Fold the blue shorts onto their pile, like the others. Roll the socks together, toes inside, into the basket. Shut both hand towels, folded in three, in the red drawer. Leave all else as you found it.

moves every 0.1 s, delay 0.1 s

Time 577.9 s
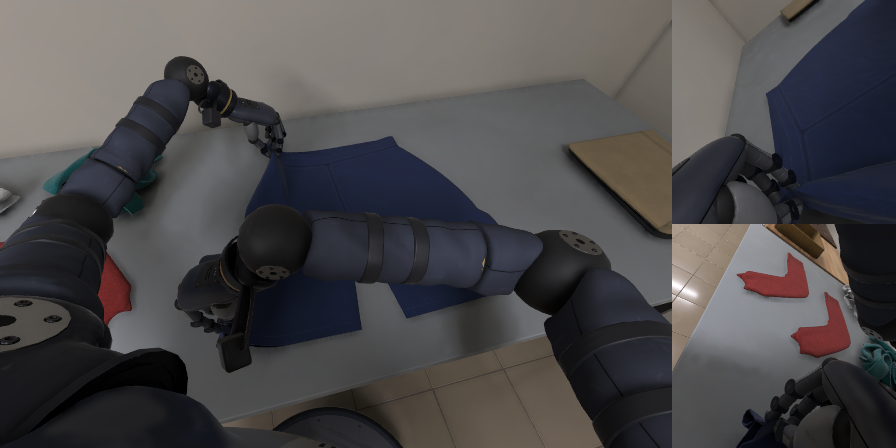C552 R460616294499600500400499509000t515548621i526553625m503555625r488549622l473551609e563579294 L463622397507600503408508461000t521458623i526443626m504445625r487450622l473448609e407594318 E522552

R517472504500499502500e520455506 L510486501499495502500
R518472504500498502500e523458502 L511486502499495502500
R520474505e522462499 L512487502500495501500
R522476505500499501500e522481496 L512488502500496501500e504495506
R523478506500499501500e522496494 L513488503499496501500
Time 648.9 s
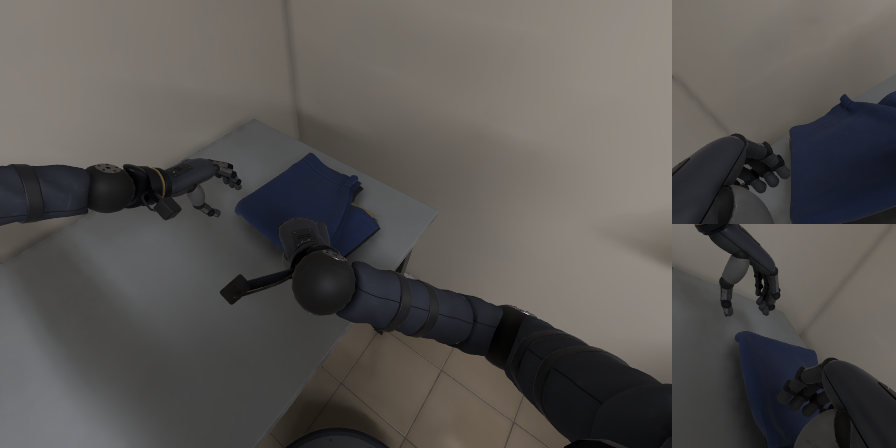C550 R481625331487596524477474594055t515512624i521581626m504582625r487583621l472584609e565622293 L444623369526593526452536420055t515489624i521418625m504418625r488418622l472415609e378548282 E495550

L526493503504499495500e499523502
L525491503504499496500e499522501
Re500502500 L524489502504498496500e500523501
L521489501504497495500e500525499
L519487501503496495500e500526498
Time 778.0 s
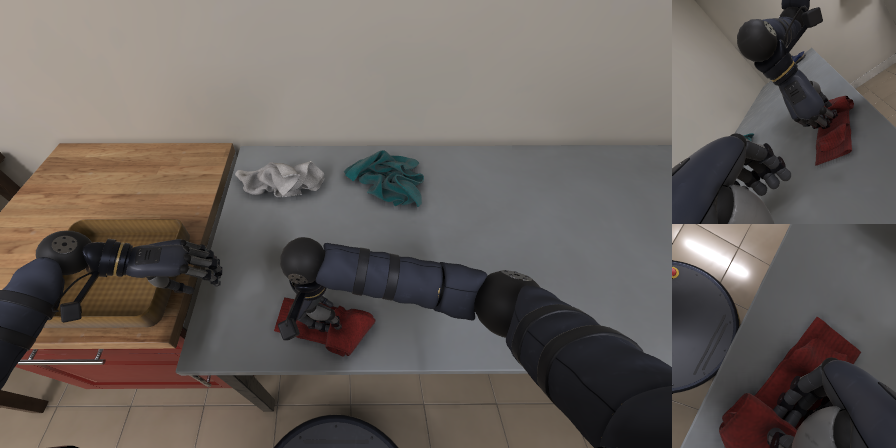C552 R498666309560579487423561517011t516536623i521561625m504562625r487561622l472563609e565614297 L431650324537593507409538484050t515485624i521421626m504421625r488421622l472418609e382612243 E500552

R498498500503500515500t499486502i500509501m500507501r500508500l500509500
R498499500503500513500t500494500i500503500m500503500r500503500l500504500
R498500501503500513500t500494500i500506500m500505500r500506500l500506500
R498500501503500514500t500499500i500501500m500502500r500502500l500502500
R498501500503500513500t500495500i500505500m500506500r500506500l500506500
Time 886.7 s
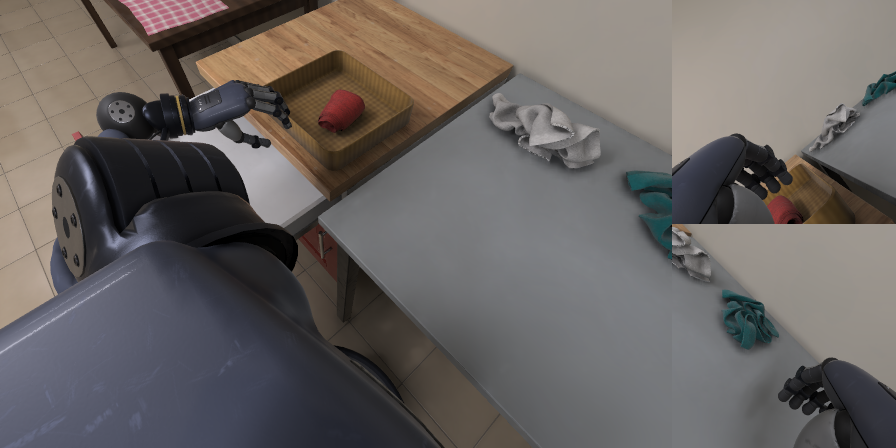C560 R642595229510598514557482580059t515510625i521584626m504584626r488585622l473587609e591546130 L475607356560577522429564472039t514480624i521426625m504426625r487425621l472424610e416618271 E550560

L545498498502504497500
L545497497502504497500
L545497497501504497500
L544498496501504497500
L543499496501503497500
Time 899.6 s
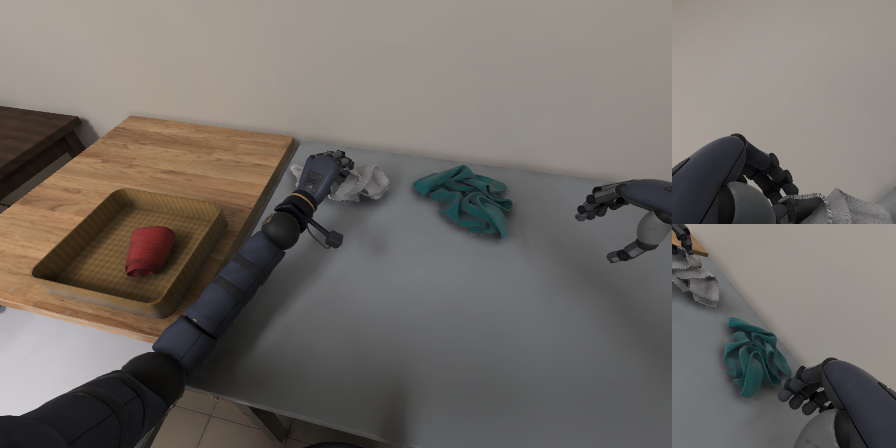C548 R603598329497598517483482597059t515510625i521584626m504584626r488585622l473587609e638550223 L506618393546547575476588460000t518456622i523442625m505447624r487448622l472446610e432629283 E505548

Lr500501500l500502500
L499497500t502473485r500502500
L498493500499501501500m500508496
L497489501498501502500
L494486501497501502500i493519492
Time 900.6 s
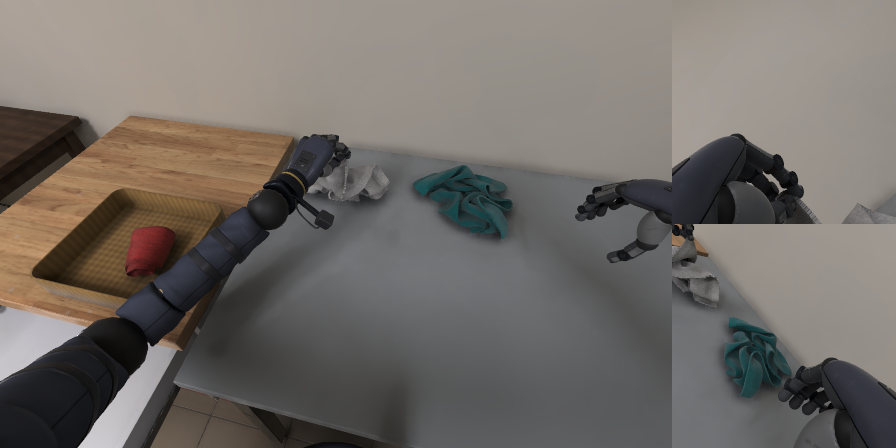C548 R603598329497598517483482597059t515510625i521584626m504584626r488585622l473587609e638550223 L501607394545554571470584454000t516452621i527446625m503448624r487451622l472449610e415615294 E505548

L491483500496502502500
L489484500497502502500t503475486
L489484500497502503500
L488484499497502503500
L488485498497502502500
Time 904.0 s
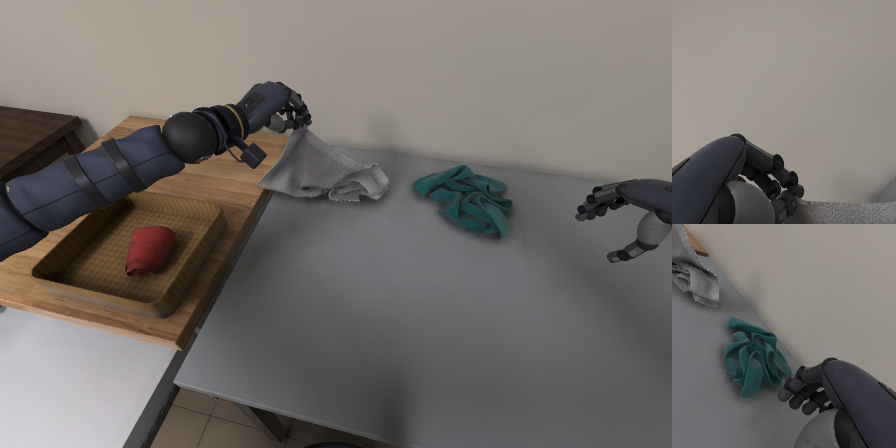C548 R603598329497598517483482597059t515510625i521584626m504584626r488585622l473587609e638550223 L482586390544571555456571444000t517451621i528446625m505447625r487451622l472449610e388575300 E505548

L506503489499500501500
L509504484498499502500
L510504482498498502500
L513507478498498501500e502508499
L514508477498498502500
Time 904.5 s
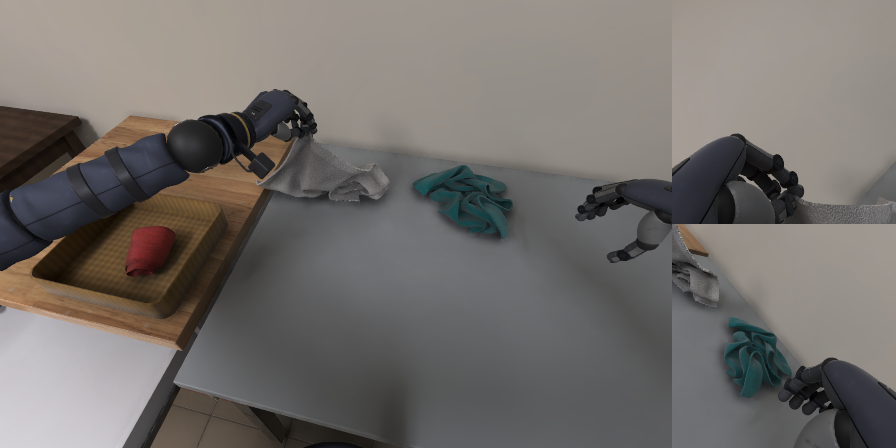C548 R603598329497598517483482597059t515510625i521584626m504584626r488585622l473587609e638550223 L486588383541573554456568442000t517451621i528446625m505447625r487451622l472449610e388579299 E505548

L514510476497497502500
L514510476497497502500
L514511477497498502500
L514511478497498502500
L513512479497498502500
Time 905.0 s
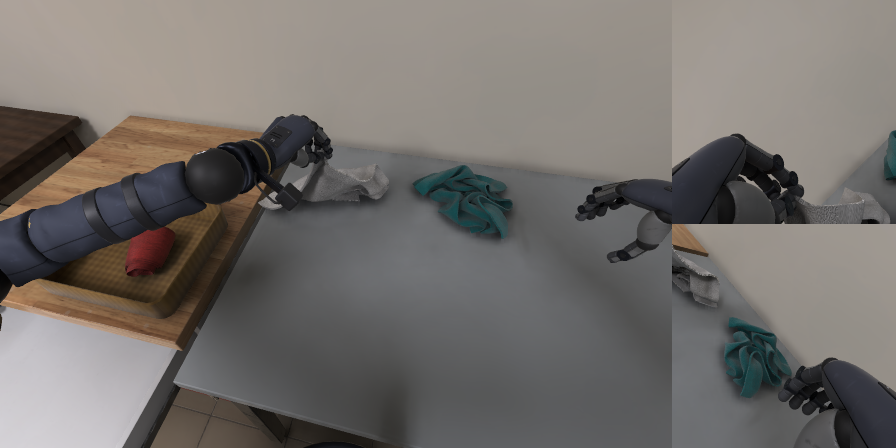C548 R603598329497598517483482597059t515510625i521584626m504584626r488585622l473587609e638550223 L494594370536577552456563436000t517451621i528445625m505447625r487451622l472449610e392585300 E505548

L513513479497498502500
L513513479
L513514479498499501500
L512516479498499502500e510511502
L512517479498498502500e511511502
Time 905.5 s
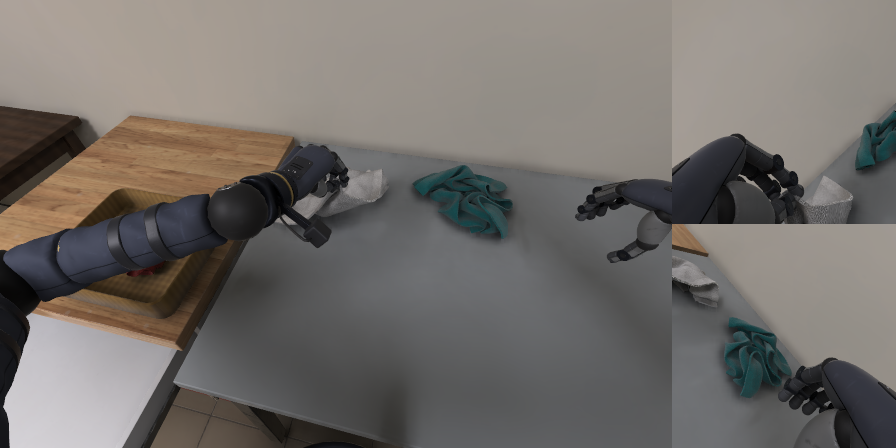C548 R603598329497598517483482597059t515510625i521584626m504584626r488585622l473587609e638550223 L501602358532581550457559432000t517451621i528445625m505447625r487451622l472449610e397592301 E505548

L513517480e512514501
L513517480498499501500
L512518481498499501500
L512518481498499501500
L512519481498498501500
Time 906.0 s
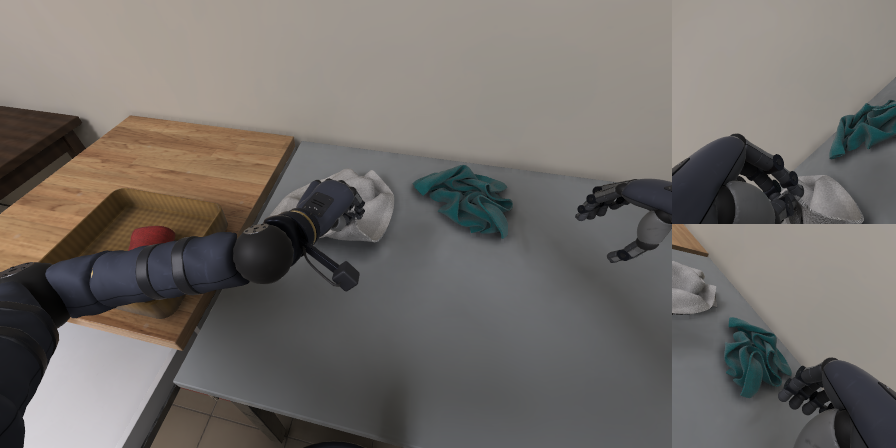C548 R603598329497598517483482597059t515510625i521584626m504584626r488585622l473587609e638550223 L507610348529583548457556429000t517451621i528445625m505447625r487451622l472449610e402598301 E505548

L511517482
L507511489499499501500
hold
hold
hold
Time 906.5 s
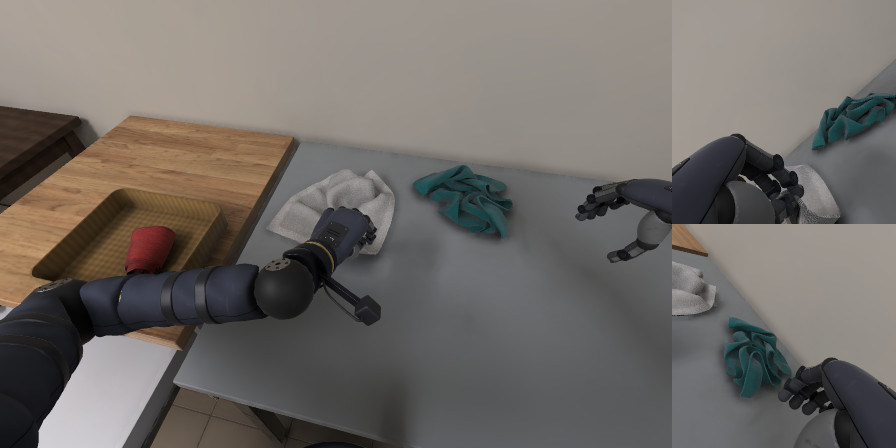C548 R603598329497598517483482597059t515510625i521584626m504584626r488585622l473587609e638550223 L511617341527584547458554427000t517451621i528445625m505447625r487451622l472449610e408605300 E505548

L500500500
hold
L501501498
L502504496
L504508492499500501500
L507511488498499501500e508506500
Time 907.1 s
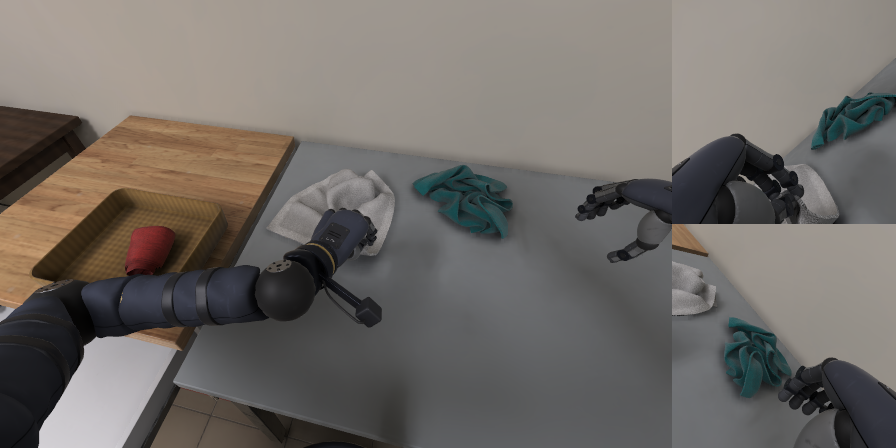C548 R603598329497598517483482597059t515510625i521584626m504584626r488585622l473587609e638550223 L512619340527584547458554427000t517451621i528445625m505447625r487451622l472449610e409607299 E505548

L509513485497499501500
L509514485497499501500
L508514485498499502500
L508513485498499502500
L509513484498500501500
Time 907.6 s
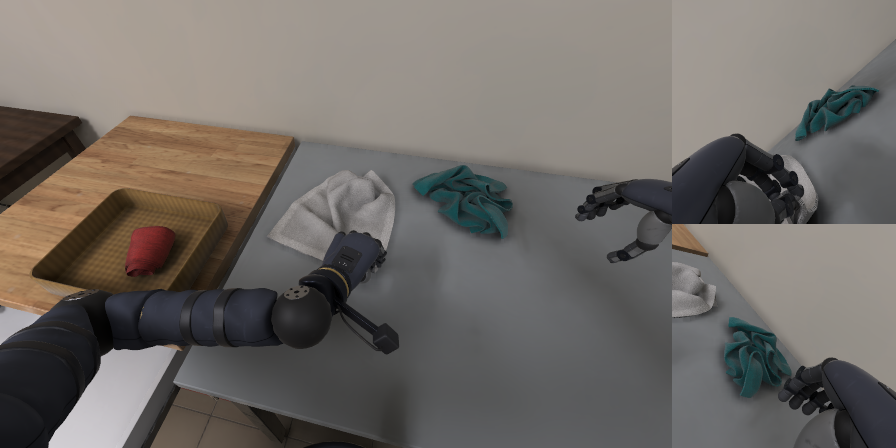C548 R603598329497598517483482597059t515510625i521584626m504584626r488585622l473587609e638550223 L516626331523587543458549424000t517451621i528445625m505447625r487451622l472449610e415612298 E505548

L509513485498499501500
L509513485498499501500
L509512484498499501500
L509512484e512508496
L509512484499499501500
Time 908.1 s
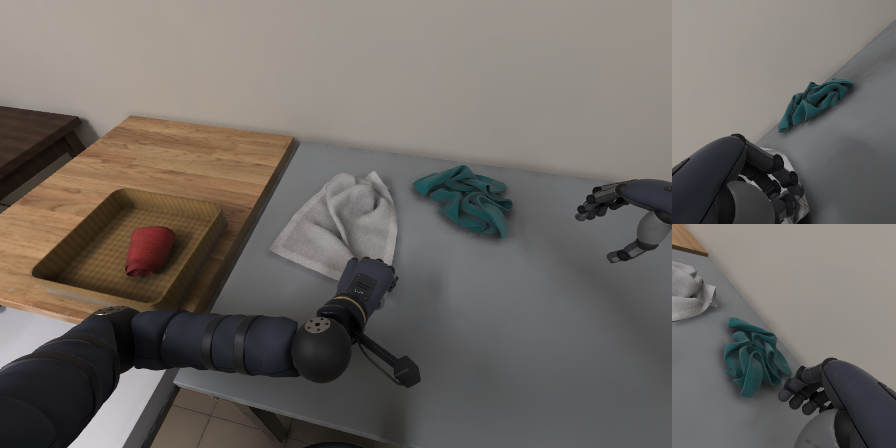C548 R603598329497598517483482597059t515510625i521584626m504584626r488585622l473587609e638550223 L521633323521589540458546421000t517451621i528445625m505447625r487451622l472449610e422618295 E505548

L508511486
L506508489498500500500
L503504494499500500500
hold
hold
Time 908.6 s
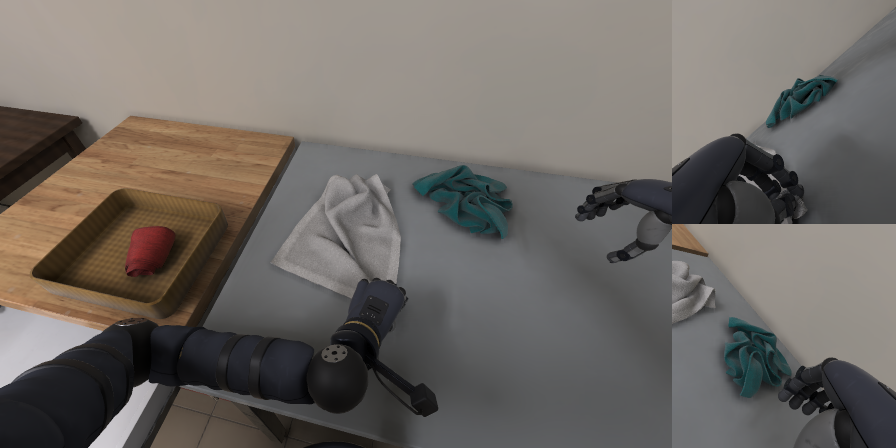C548 R603599329497598517483482597059t515510625i521584626m504584626r488585622l473587609e638550223 L524638317520590539458544420000t517451621i528445625m505447625r487451622l472449610e426621292 E505548

L500500500
hold
L500500499t502479488i492516493m500509496r500499500l500499500
L499499497t500493496i493508496m499502498r500495500l500495500
L499498495t499511502i495498499m499493500r500490500l499487500
L499497494t500522504i499490500m500486501r500486500l500487500
L498496493t500521504i497495499m501490501r500492500
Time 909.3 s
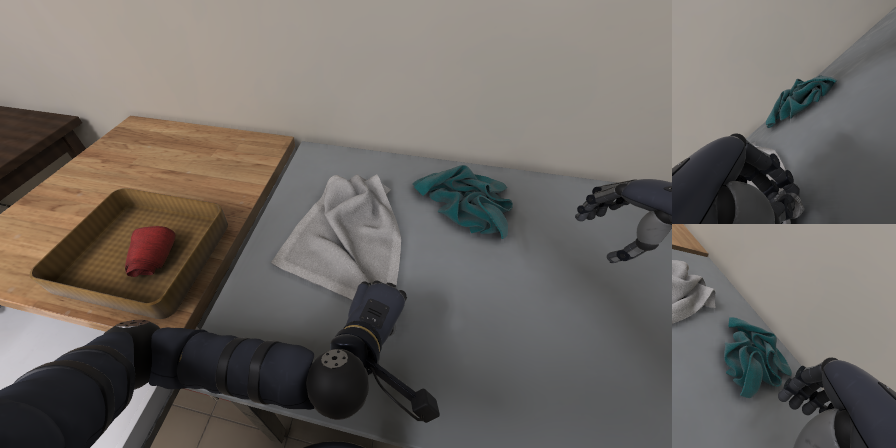C548 R603599329497598517483482597059t515510625i521584626m504584626r488585622l473587609e638550223 L524637315520590539458544420004t515459622i522440625m504440625r487442621l472438610e426622292 E505548

L498495492t500522502i497487499m501485500r500486500l499488500
L497494491499500501500t500507500i499495500m500494500r500493500l501494500
L496490489497500501500t500507500i500491500m500490500r500491500l501492499
L495486491496500502500t500504500i500494500m500493500r500494500l501494499e505497505
L493483494495500503500i499493500m500493500e505495509
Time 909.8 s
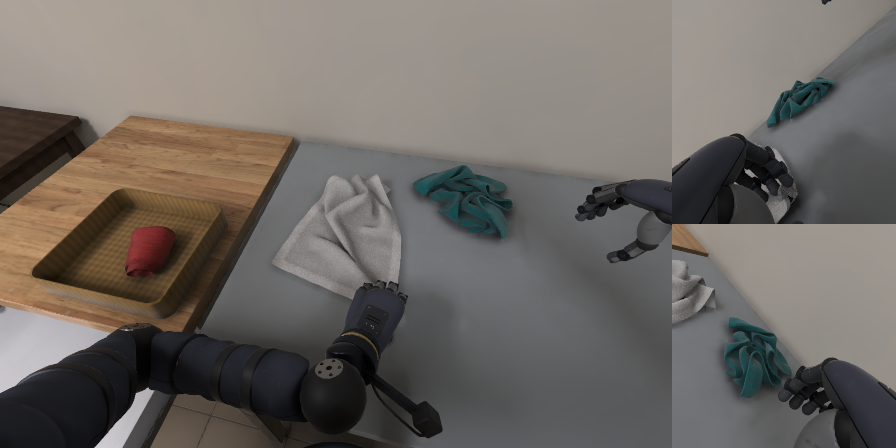C548 R603598329497598517483482597059t515510625i521584626m504584626r488585622l473587609e638550223 L522632310519591536458540419038t515479624i521426625m504425625r487428622l473426609e427622292 E505548

L489480499495500503500t500503500m500495500r500497500l500497500e501493510
L484477505495501503500m501498500
L479476511495501503500i500499500m501499500r500498500l500498500
L475476514495501503500t500501500
L473478516495501502500t500501500
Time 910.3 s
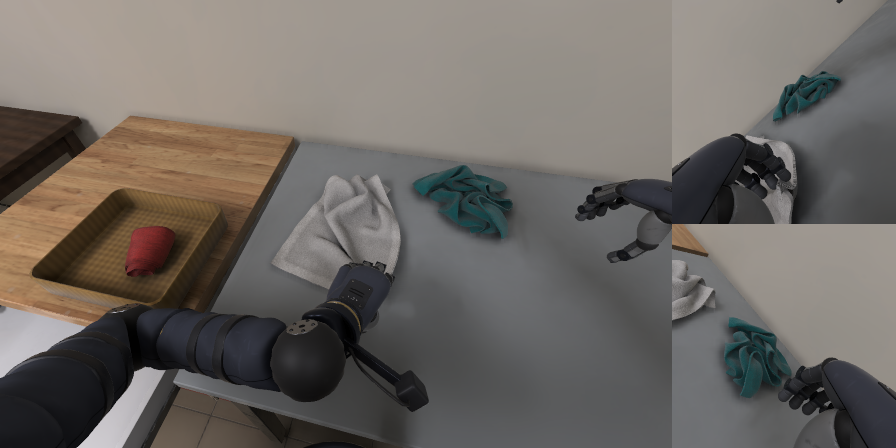C548 R603598329497598517483482597059t515510625i521584626m504584626r488585622l473587609e638550223 L512620313514595527454530416045t515482624i521421625m504421625r487424622l472422609e423616298 E505548

L471481518495501502500i500501500m500501500
L471485519495501503500t500501500r500499500l500499500e470479505
L473490519496501503500e470479502
L474495519496501502500m501501501
L475499519496501502500i500501500
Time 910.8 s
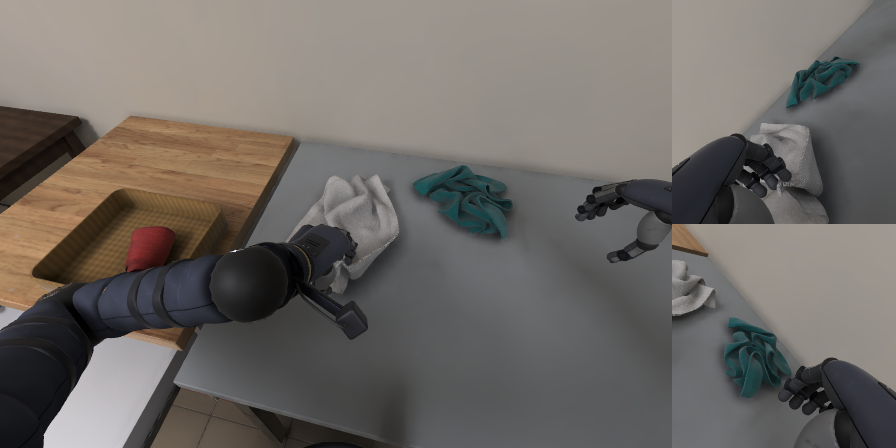C548 R603599329497598517483482597059t515510625i521584626m504584626r488585622l473587609e638550223 L497613323510598518451520415046t515483624i521422625m504422625r487423622l472421609e407605298 E505548

L475500520497501502500
L475500521498501502500i499501500m500501500
L475501522498500501500i499501500
L476502523497500501500
L476504523497501502500
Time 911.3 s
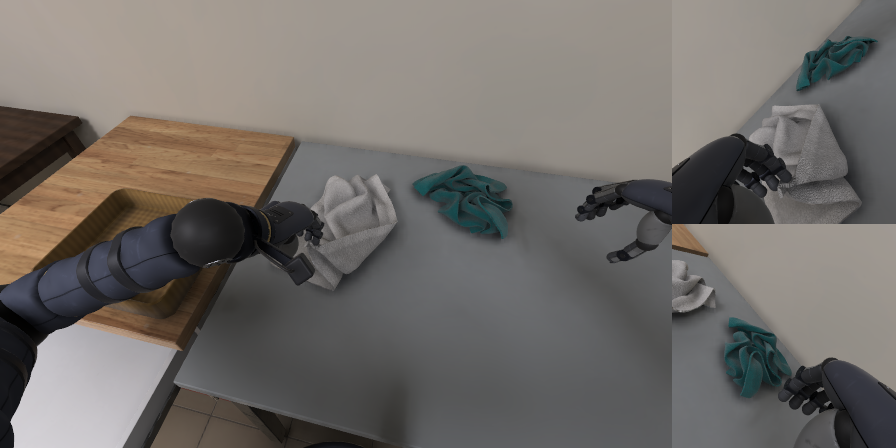C548 R603599329497598517483482597059t515510625i521584626m504584626r488585622l473587609e638550223 L483614335507599512450514415045t515483624i521423625m504423626r487423622l472421609e393598293 E505548

L476505525497501502500m500501499
L477505525
L478506523498500501500
L482507519498501502500
L486506516
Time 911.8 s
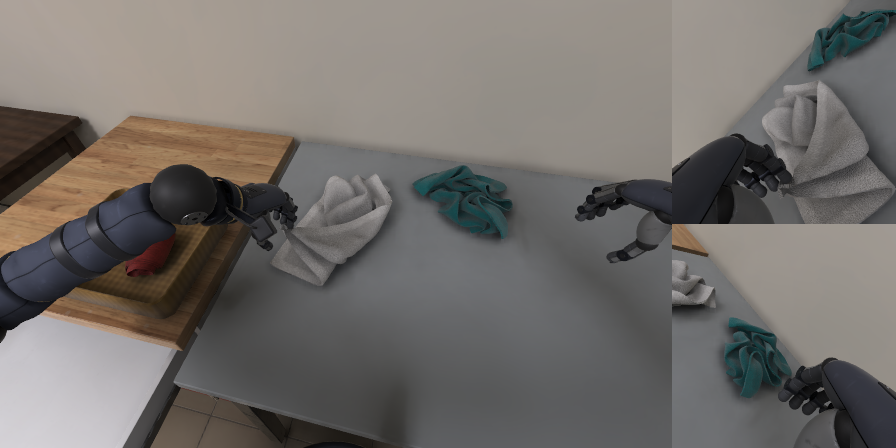C548 R603599329497598517483482597059t515510625i521584626m504584626r488585622l473587609e638550223 L471617347504600507448508415044t515483624i521423625m504424625r487423622l472421609e387594290 E505548

L491504510499500501500
L496502504
Lm500499500
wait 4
Li500500499
hold
Lm501500501
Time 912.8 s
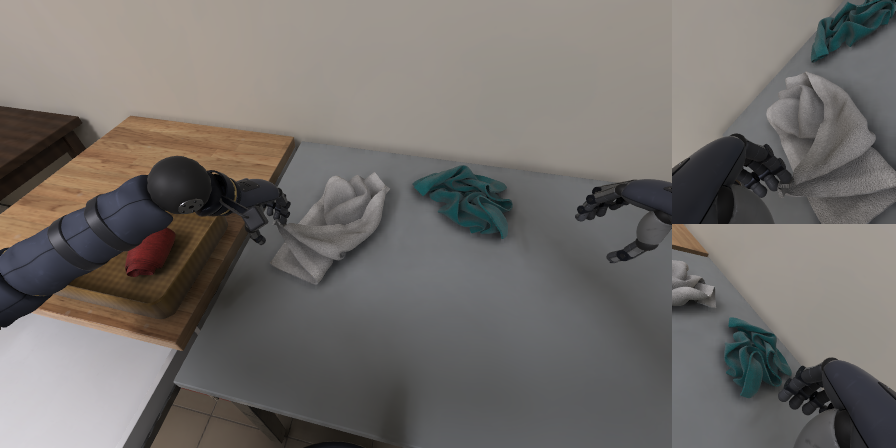C548 R603599329497598517483482597059t515510625i521584626m504584626r488585622l473587609e638550223 L469618350503600506448507415045t515483624i521423625m504423626r487423622l472421609e386593289 E505548

hold
L501500499i500501501
L505500496
L510500492501500499500
L515500488
L519500485501500499500m500500499
L522500483502500499500m499500499
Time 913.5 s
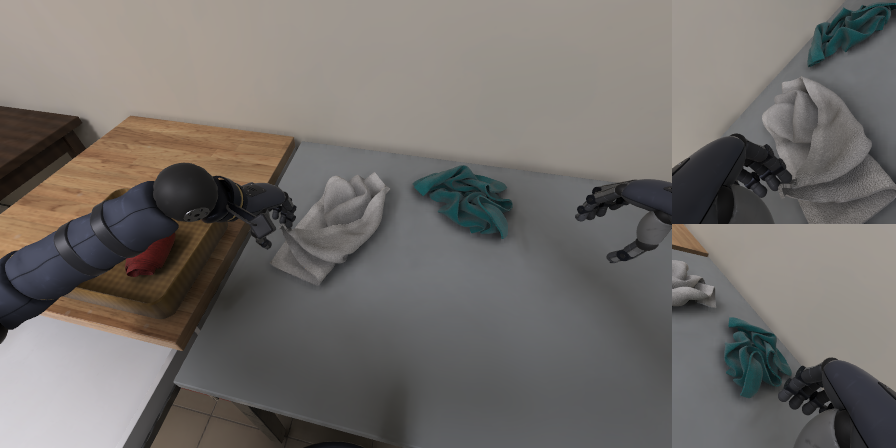C548 R603599329497598517483482597059t515510625i521584626m504584626r488585622l473587609e638550223 L474618346504600507448508415044t515483624i521424626m505423626r487423622l472421609e389596291 E505548

L524501481
L525501480501500499500i500499500
L525501480502500499500
L524502480502500499500e517509508
L524502480
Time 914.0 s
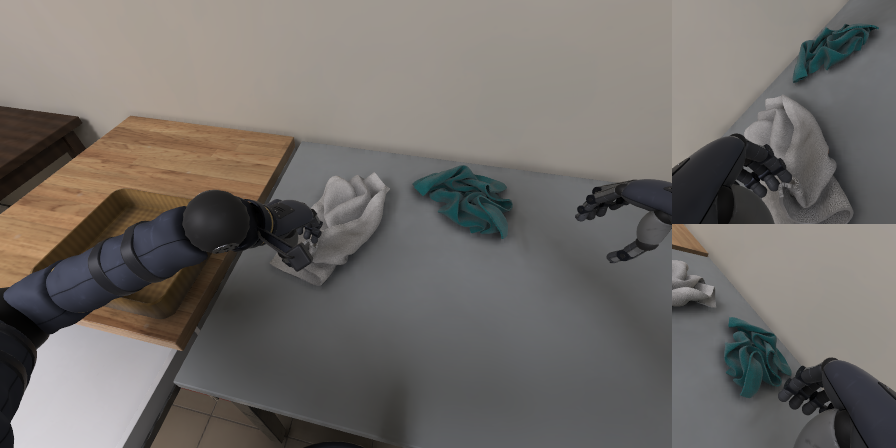C548 R603599329497598517483482597059t515510625i521584626m504584626r488585622l473587609e638550223 L487619335506599511448512415044t515483624i521423626m504423625r487423622l472421609e398602295 E505548

L524502481501501499500
L523503481502501499500
L523504480
L523505480501501499500
L523507480501501499500
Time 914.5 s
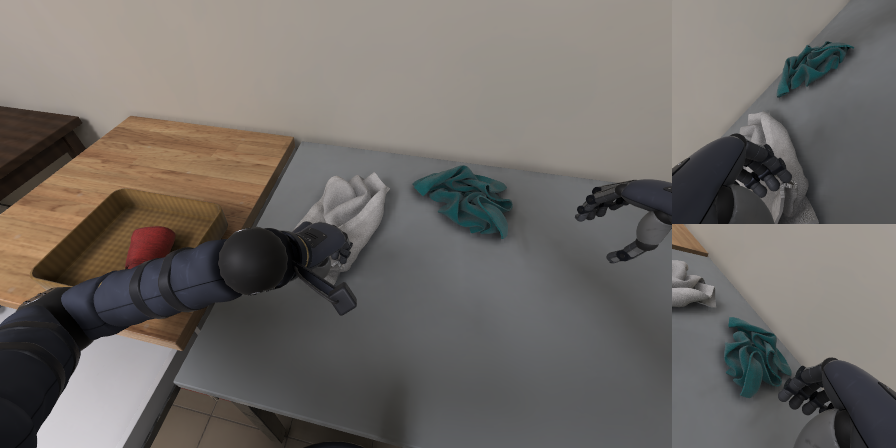C548 R603599329497598517483482597059t515510625i521584626m504584626r488585622l473587609e638550223 L501621325508599513448515416045t515483624i521423626m504423625r487423622l472421609e410609298 E505548

L522509481501501499500
L522511481501501499500
L522512480502501499500
L522513480
L522513481501501499500e521511497
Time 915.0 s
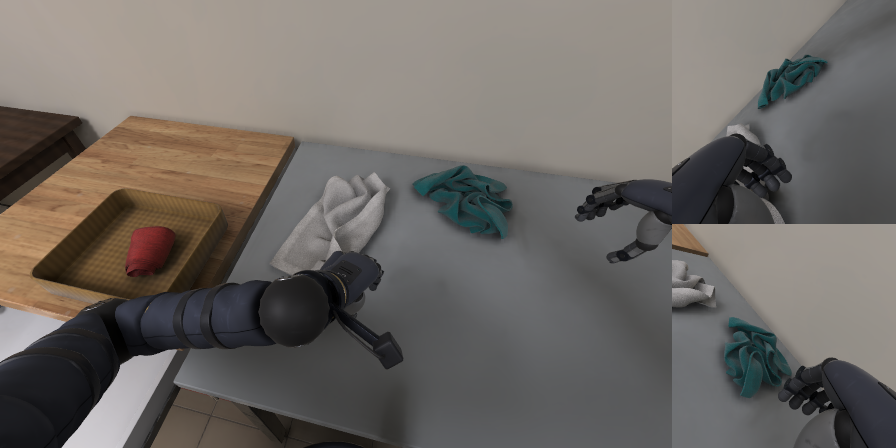C548 R603599329497598517483483597059t515510625i521584626m504584626r488585622l473587609e638550223 L513626314510598516447519418045t515483624i521423626m504423625r487423622l472421609e423617296 E505548

L520513482501501499500e518509497
L516512484
L513510487501500499500
L510507491
L505504495
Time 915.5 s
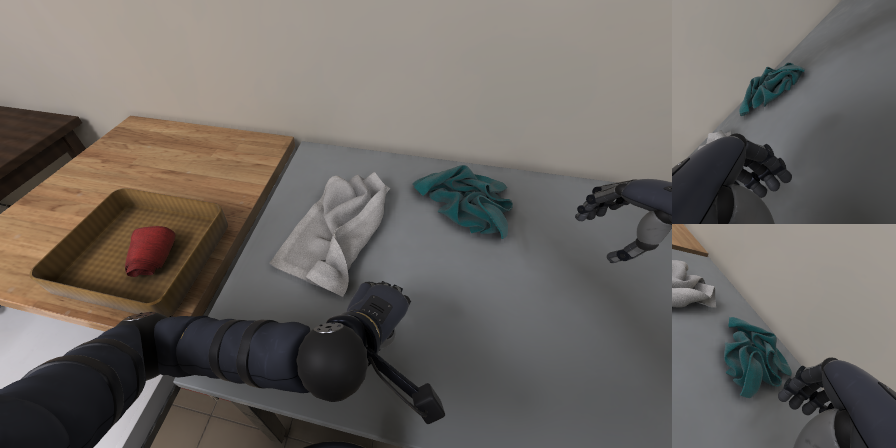C548 R603598329497598517483482597059t515510625i521584626m504584626r488585622l473587609e638550223 L523633305511598517446521418045t515483624i521423626m504423625r487423622l472421609e431621294 E505548

hold
hold
hold
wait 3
L499500501
hold
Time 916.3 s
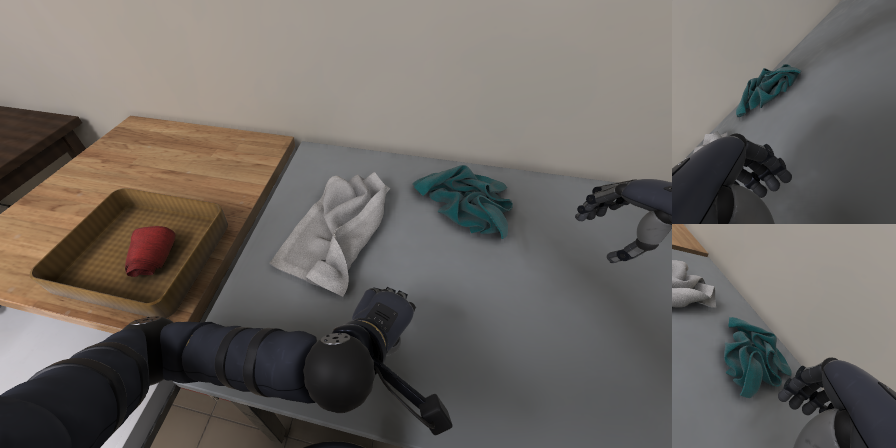C548 R603599329497598517483482597059t515510625i521584626m504584626r488585622l473587609e638550223 L523633305512598517446521418045t515483624i521423626m504423625r487423622l472421609e431622293 E505548

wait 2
Lt500501500i500499500m500501500
Lt500507501i499492501m500509497r501506498l500501500
Lt500517501i497481501m501525480r501522488l502515497
Lt500524500i495477499m502531460r502534468l506536482
Lt500522498i495481497m502520461r502528453l506536464
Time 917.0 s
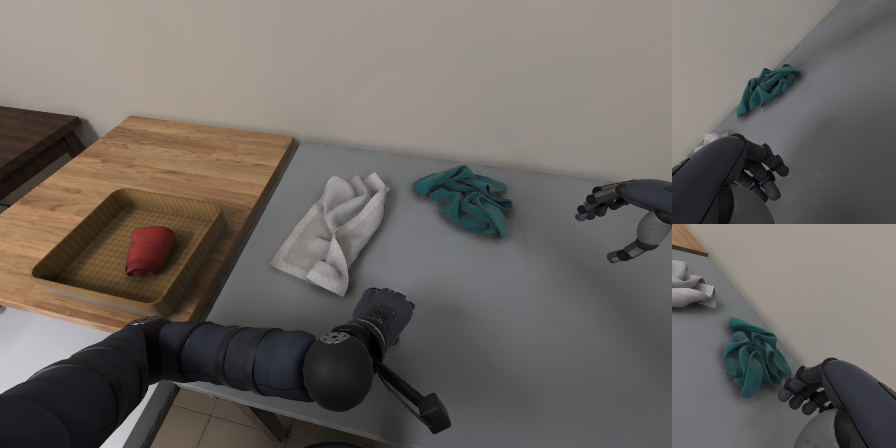C548 R603598329497598517483482597059t515510625i521584626m504584626r488585622l473587609e638550223 L523633305512598517446521418054t515494626i519408627m504443612r488439613l473431607e431622293 E505548

Li497490497m501507473r502514463l505520459
Lr501503482l501505471
Lm500501494
Lr500499495
Rt500499500i500502500 Ll500500498
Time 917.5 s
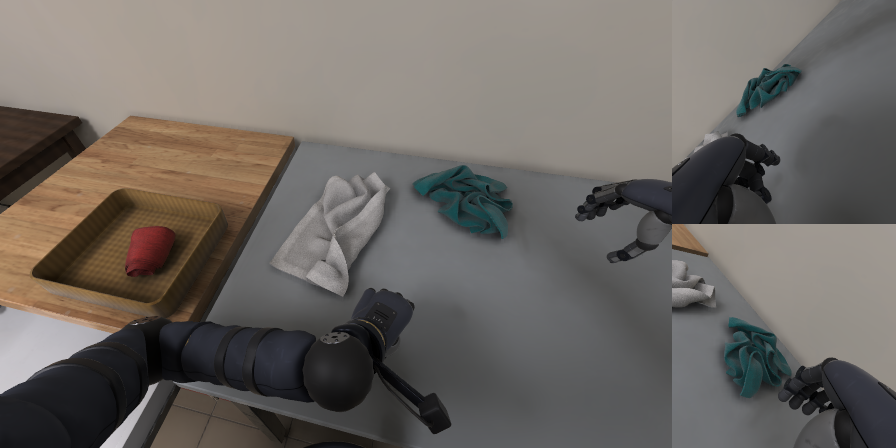C548 R603598329497598517483482597059t515510625i521584626m504584626r488585622l473587609e638550223 L523633305512598517446521418071t515512623i515395624m506457575r490460569l479461561e431622293 E505548

Rt500495501i499507501m500488496r500493499l500499500
Rt500488500i497514500m500470480r500473489l502482500
Rt500483499i495514499m501464462r502457465l506460486
Rt501488499i496513498m502474460r503466451l506455462
Rt500490498r502485459l502475456
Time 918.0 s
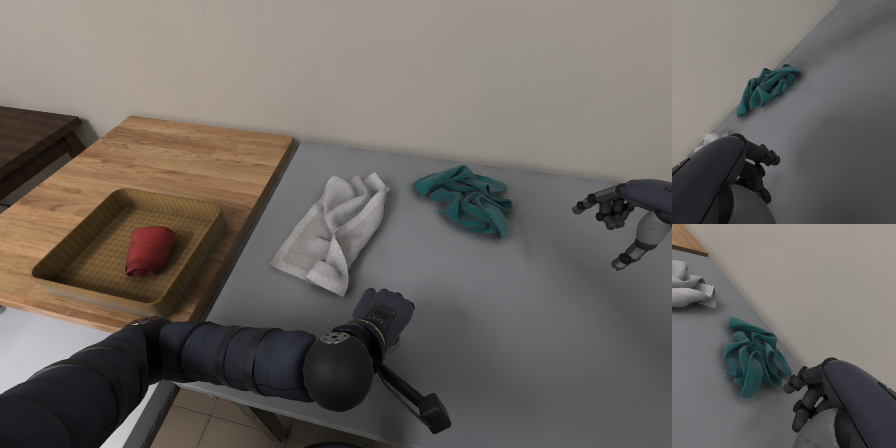C548 R603599329497598517483482597066t515493624i516601625m505546589r489542587l478545593e638550223 L523633305512598517446521418071t515512623i515395624m506457574r490460566l479461560e431622293 E505548

Ri499504499l501494468
Rm500499494r500500494l500501487
Rm500501495r500500498l501500498
Rl501500498
R500498500 L500498500
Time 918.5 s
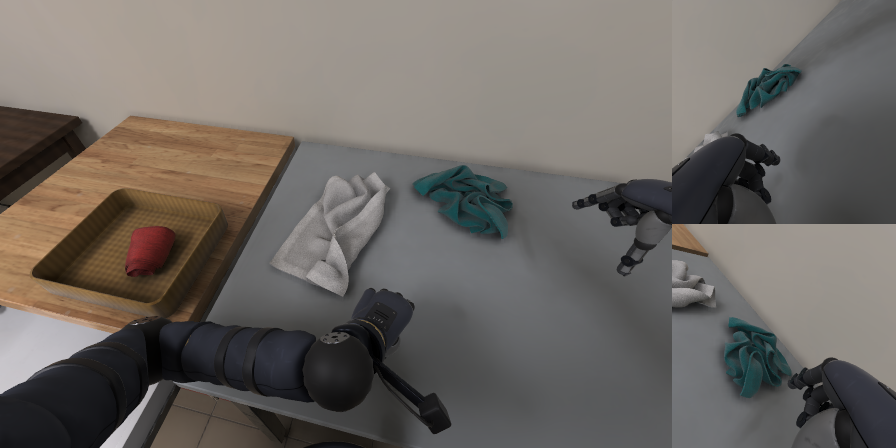C548 R603598329497598517483482597072t515488623i515605624m506544575r490540566l479539562e638550223 L523633305512598517446521418071t515512623i515395624m506457574r490460566l479461560e431622293 E505548

R500492500e500492500 L500492500e500491501
R500484500l500500499e500483500 L500484500e500482501
R500477500e500479500 L500477499e501479500
R499473499e500479500 L500473499e503479501
R499476500e500479500 L500476500e501479501
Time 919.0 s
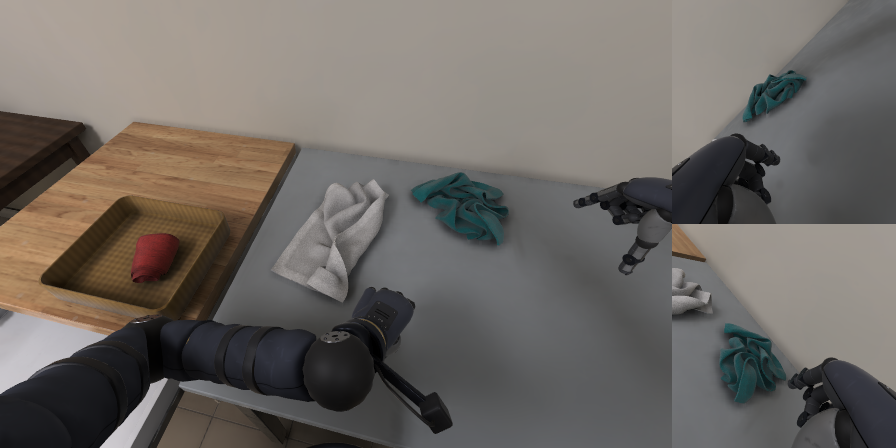C548 R603597329497598517483482597072t515488623i515605624m506544574r490540566l479539560e638550223 L523631305512598517446521418071t515512623i515395624m506457574r490460566l479461560e432621294 E505548

R500479500e500479500 L500480500e500479500
R500480500e500479500 L500481500e499479500
R500479500e500479500 L500479500e500479500
R500479500e500479500 L499479500e499479500
R500481500e500480500 L499481500e499480499
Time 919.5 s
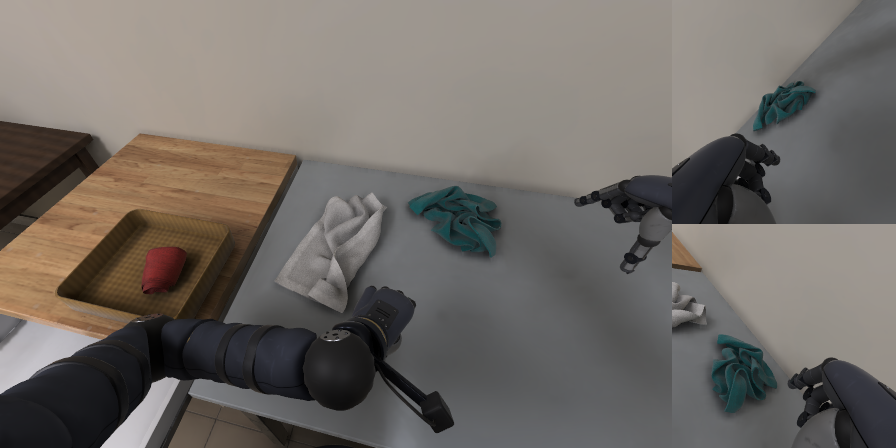C548 R603597329497598517483482597072t515488623i515605624m506544574r490540566l479539560e638550223 L523631305512598517446521418071t515512623i515395624m506457574r490460566l479461560e432621294 E505548

R500487500e500481500 L500487500e497481498
Re500489500 Le497490498
R499499500
hold
R500499500
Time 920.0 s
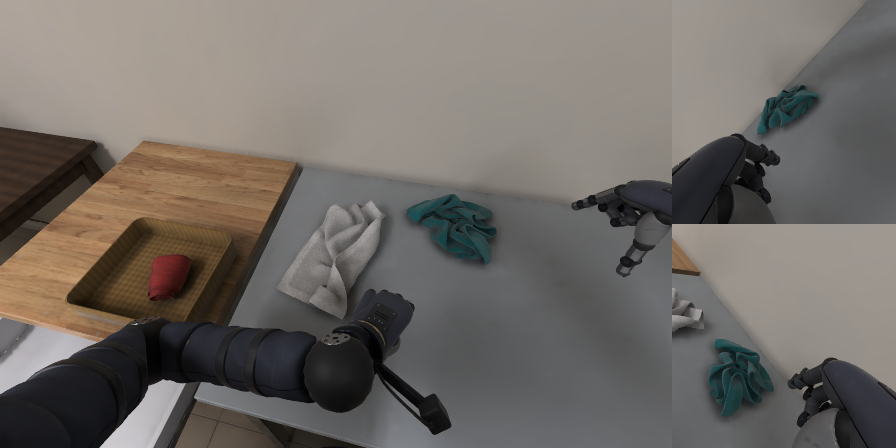C548 R603599329497598517483482597072t515488623i515605624m506544574r490540566l479539560e638550223 L523634305511598517446521418071t515512623i515395624m506457574r490460566l479461560e431622293 E505548

hold
hold
R495503499t500502501i500498501 L495499502500501500500t500499500i500501500
R490507499501499500500t500506502i500494502m500500498r500500499l500500499 L491499506t500496501
R484511498t500502500i500499500m501500500r500501500l501500500 L487500509499501501500t500497501i500502501
R481514497501499500500t500507502i500493502m500500499r500500499l500500499 L484501510498502501500t500496501i500501500
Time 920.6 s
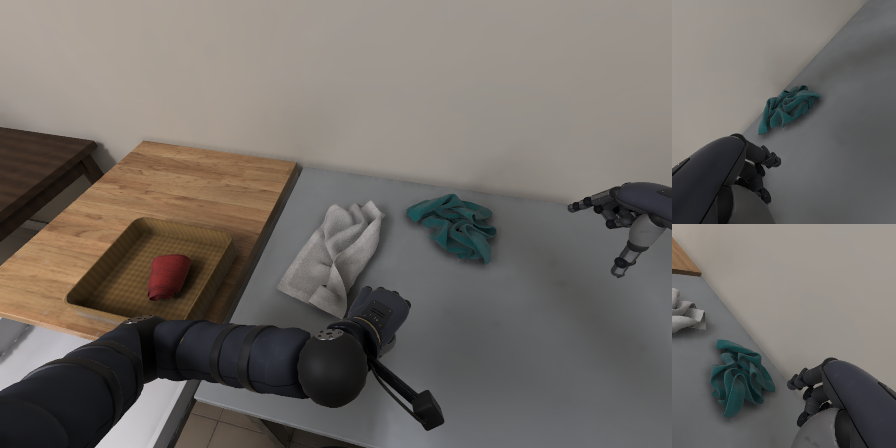C548 R600601329497598518482482597067t515491624i515602625m506544573r490540565l479539559e638551224 L521633306511598517445521419066t515510624i515399625m506457574r490460566l479461560e426620294 E505548

R478516496502499500500t500502500i500498500m500500501r500500501l500500501 L481502512499502501500t500492502i500503501m500500499l500500499
R476518496502499501500t500505501i500498500r499500500l500500499 L480502513499502501500t500495500i500502500m501500500l501500500
R475519495502498501500t500501500i499502499r500500501l500500501 L480502514498502501500t500495501i500506501
R475518496t500503500i499502499 L480503514t500487502i500515502m500500497r500500497l500500498
R475518496502499500500 L480503514499501501500t500497500i500498499m499500500r499500500l499500500
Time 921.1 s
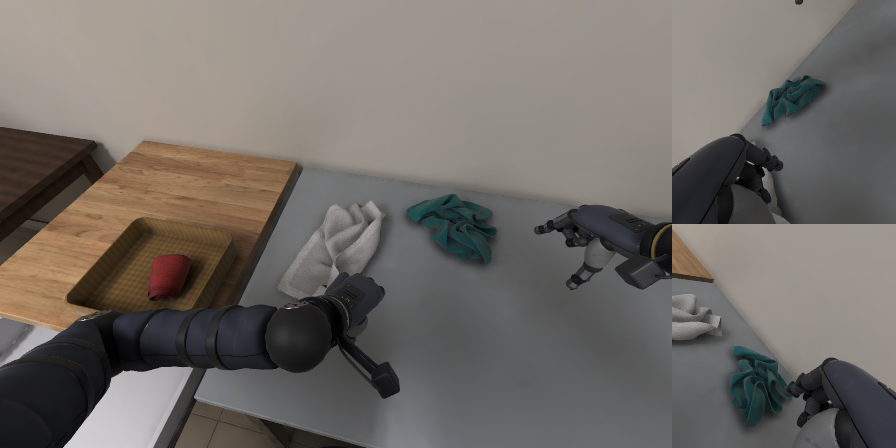C548 R588610327495598521480478596058t515496625i515594627m506544574r490540566l478539560e639557228 L510635313510599514442517420054t515502625i515408627m507457574r490460566l479461560e412615293 E505548

R475518495502499500500t500503499i500499498l501500500 L480504514499502501500t500501499i499496498m500500501r500500501l500500501e475485499
R475518495501498500500t500502499i500498498 L480504514498502501500i499495497
R475517496502498500500t500503499i500496498 L481505513498502501500t500500499
R475518495502499501500t500505500 L481505514499502501500i500500498
R476518495502499501500i500498500 L481505514499502501500t500493500i500504499
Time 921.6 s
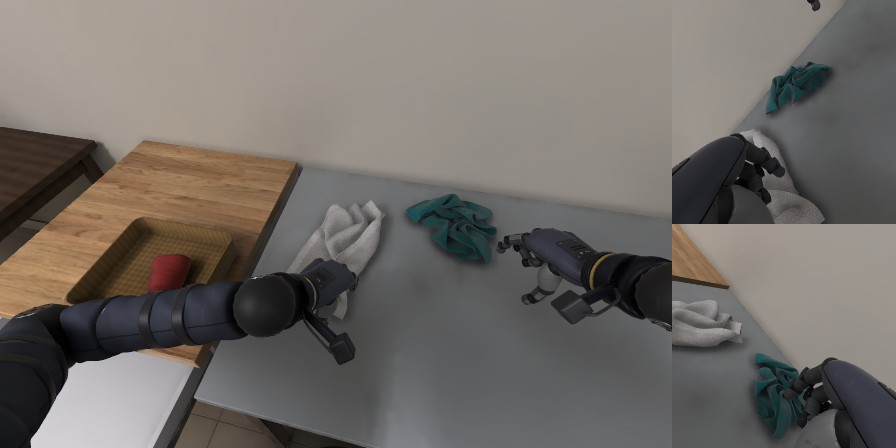C548 R574620325494597524478475594051t515501624i515590625m506544574r490540566l479539560e638570233 L499637321508599511439513422050t515499625i515411626m507457574r490460566l479461560e400607291 E505548

R475517495502498500500t500509501i500493501m500500499r500500498l500500498 L482505514498502501500t500496500i500503500
R475517495t500506500i500494500m500499500r499500500l500500499 L482505514498502501500t500496500i500503500
R475517495502499500500r500500501 L482506513t500497500i500504500
R475517495502498501500t500503500i500496500m500500501r500500501l500500501 L483506513499501501500t500496500
R474517494502498501500t500504500i500497500 L483507513499502501500i500503500
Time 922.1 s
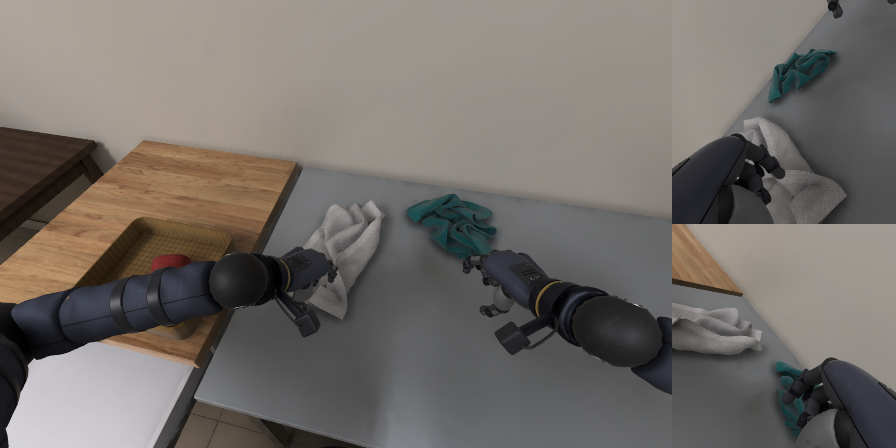C548 R560630322493596528476472593039t515510624i515583625m506543574r490540566l479539559e634586238 L489640328507599508436510424041t515493625i515416626m507457574r490460566l479461560e391601288 E505548

R474517495502499501500t500503500i500496500m500500499 L483507514t500497500i500504500
R475517494502499500500i500497500m500500499 L483508514500501501500t500497500i500504500
R475517494502498500500t500501500 L484509514499502501500t500497500i500505500
R474517494502498501500t500506500i500494500m500500499r500500498l500500499 L484510514t500497500i500504500
R474517495502499501500t500504500i500496500m500500501r500501500l501500500e483526503 L484511514499501501500t500496500i500505500
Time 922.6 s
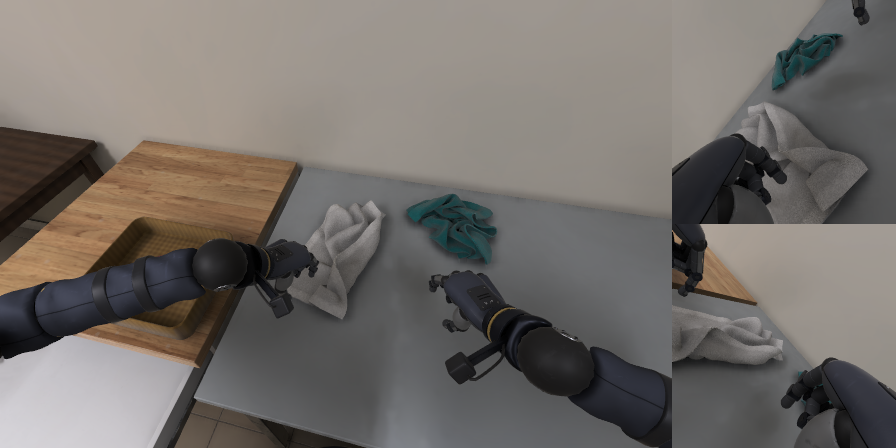C548 R545639319491595531473468591033t515513624i515578626m506543574r490540566l479539560e625603240 L480645336505600506433508426033t515488625i515422626m507457574r490460566l479461560e386597286 E505548

R475516495502499500500t500504500i500497500r500500501 L484512513499501501500t500496500
R475516494502498500500t500501500i500497500m500500501r500500501 L485511513499502501500t500496500i500504500
R476515494502498501500t500506499i501493499m500500499r500500499l500500499 L486511512t500496500
R479513495502499501500t500504500i500497500m500501500r500500499l499500500 L488510511t500495500i500503500
R483510496502499501500t500501500i500498500 L491508509500501500500t500495500
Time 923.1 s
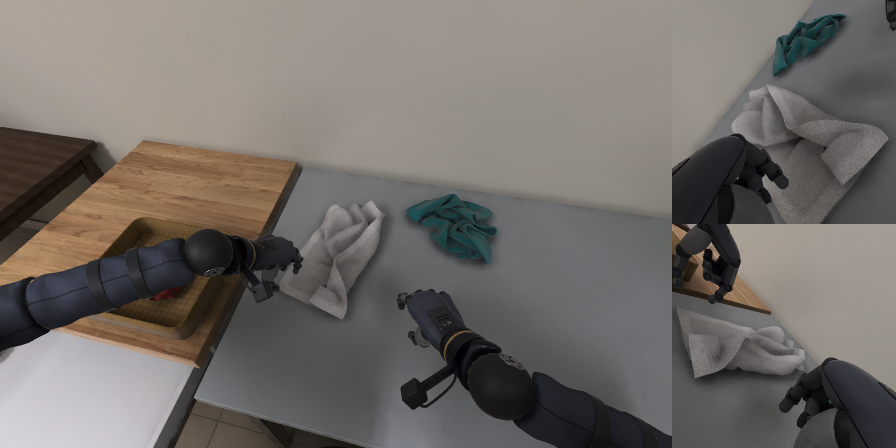C548 R532648316489593534471464589022t515520624i516571625m506543574r490540566l479539559e615616240 L472651343504600504432506427025t515482625i515427626m507457574r490460566l479461560e383594285 E505548

R488507497t500505499i500495499m500500499r500500499l500500499 L493506507t501495499i501506499m500500499r500500499l500500499
R493504498t500501500i500499500m500500501r500500501l501500500 L496503504t500498500i500500499m499500500r499500500
Ri500502500m500500501r500500501 L499500501500500501500i500499500r499500500
Rm500500501 Lm500500501r500500501
L501500500500500500500r501500500
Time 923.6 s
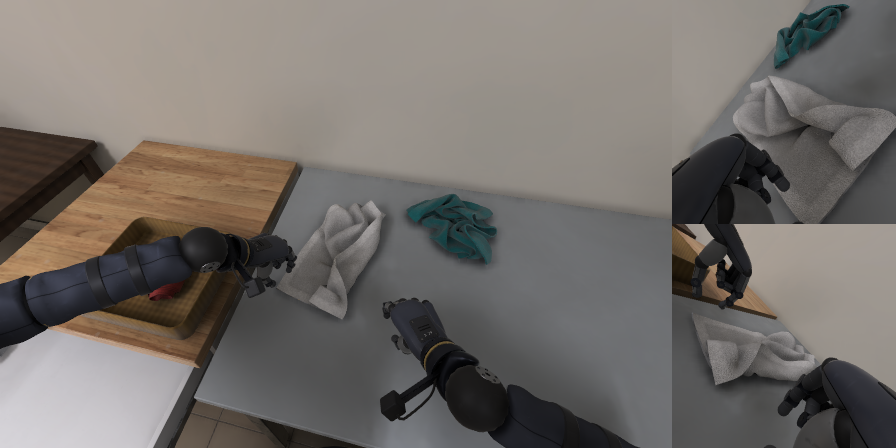C548 R527651315488593536471463588020t515522624i516570625m506544574r490540566l479539559e612619239 L469653346503600504431505428020t515478625i515429625m506457574r489460566l479461559e383594285 E505548

hold
R499500502501498500500
R497502504501496501500 L501500500l500500501
R495503506502494502500 L501501501
R494503507503492502500t500501500 L501502502
